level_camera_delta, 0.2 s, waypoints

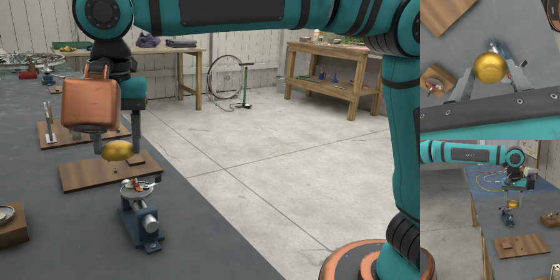R -161 223 520, 0 100 0, 99 0 10, 56. Camera 356, 1 37 93, 100 -2 0

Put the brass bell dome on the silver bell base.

R534502460500479500493
